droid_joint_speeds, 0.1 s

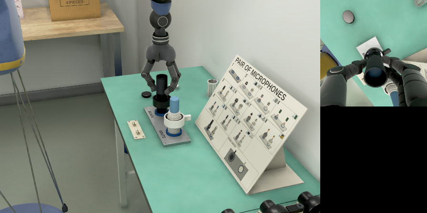R joints 104 33 -126 118 -61 -2 -151, 635 -170 924, 0 -2 -100, 79 -61 1, 35, tips 0 -28 177, 15 30 178, -15 29 179. Torso joints 797. Base. Camera 138 -1417 1576, 32 82 -48, 93 -37 0

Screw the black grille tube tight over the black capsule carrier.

[-0.01, 0.00, 0.00, -0.01, 0.00, -0.01, 0.00, 0.78, 0.000, -0.019, 0.004, 0.000, 0.012, 0.002, 0.000, 0.011, 0.002, 0.000, 0.000, 0.000, 0.00]
